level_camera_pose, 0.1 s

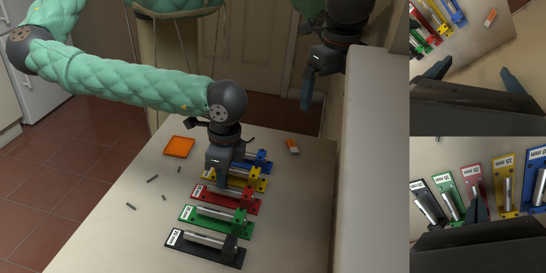R 38 548 575, 0 100 0, 34 0 94, 4. L 267 378 655, 0 100 0, 90 0 43, 110. Camera 1404, 0 59 81, 100 0 0
R509637394500600500534500594004 L567595414500600500590500543110

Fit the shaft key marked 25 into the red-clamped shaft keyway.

R509638394500600500534500594000 L567594414
